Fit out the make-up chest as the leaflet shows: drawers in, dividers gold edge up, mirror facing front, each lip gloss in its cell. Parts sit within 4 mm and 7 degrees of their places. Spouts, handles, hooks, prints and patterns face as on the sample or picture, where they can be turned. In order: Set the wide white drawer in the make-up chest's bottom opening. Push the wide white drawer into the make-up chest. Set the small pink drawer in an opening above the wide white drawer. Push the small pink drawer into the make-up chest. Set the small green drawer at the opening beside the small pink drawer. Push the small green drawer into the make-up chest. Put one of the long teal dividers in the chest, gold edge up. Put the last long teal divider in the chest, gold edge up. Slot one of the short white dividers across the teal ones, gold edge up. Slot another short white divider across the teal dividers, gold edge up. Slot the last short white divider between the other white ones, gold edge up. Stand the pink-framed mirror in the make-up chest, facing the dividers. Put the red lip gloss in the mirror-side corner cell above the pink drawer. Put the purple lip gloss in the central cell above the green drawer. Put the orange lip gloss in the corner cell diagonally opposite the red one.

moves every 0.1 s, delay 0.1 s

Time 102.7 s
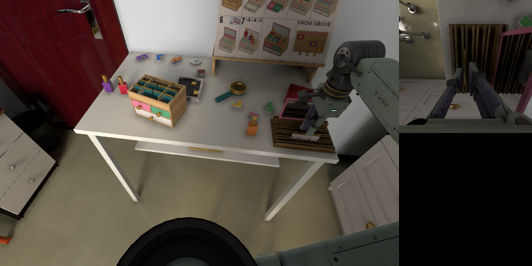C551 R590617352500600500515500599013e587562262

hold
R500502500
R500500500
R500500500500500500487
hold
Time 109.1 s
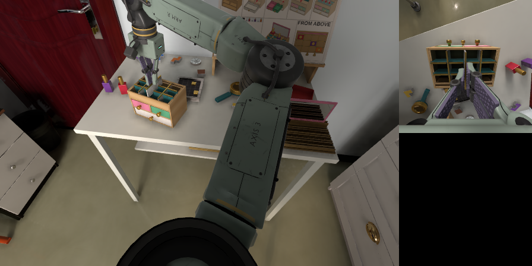C551 R463593387495600503410495543002e533550328

R501510500
R500511500
R500508501
hold
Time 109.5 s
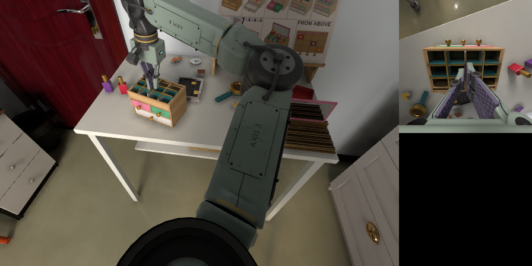C551 R463598387495600502410495544002e534552328

hold
hold
R499500500500500500510
R500499500500500500503
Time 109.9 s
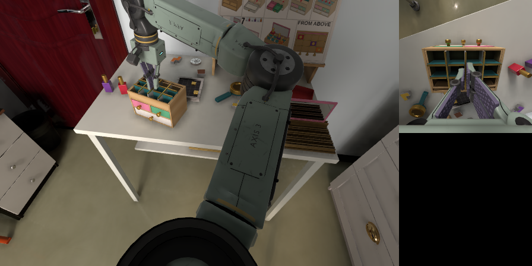C551 R463598387495600503410495543003e534552328

hold
R500500500
hold
hold
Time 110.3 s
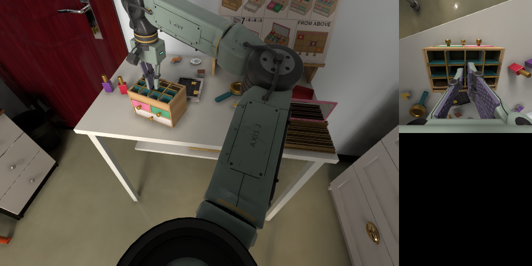C551 R463598387495600503410495544008e534552328

R504492499500501500500
R510485499500502500512
R523482497500506500500
R536486496499510500500
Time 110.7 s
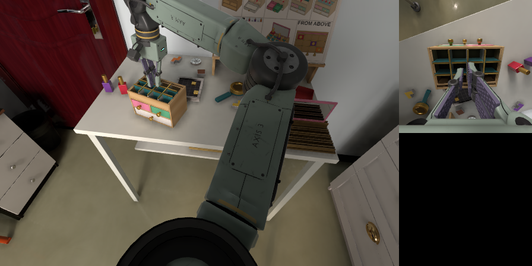C551 R466594387495600503411494545010e535551327

R547492495498513500500
R551496494499514500500
R554499493499515499500
R555500493499516499500
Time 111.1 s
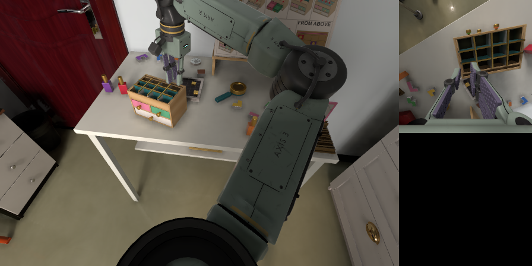C551 R485591384496600503421495561020e546549320

R553501494499515500500e529497475
R553501494499515500500
R554501494498515499500
R553501494498515499500
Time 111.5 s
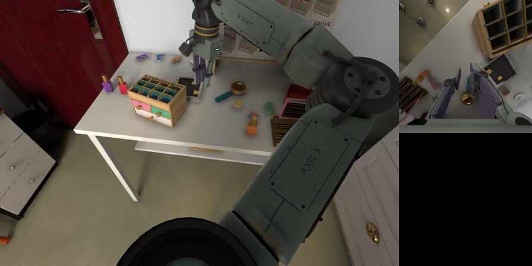C551 R505591382496600502434496575020e559548309

R553501494499515499500
R553500493499515499500
R554500493499515499500
R553501493499514500500
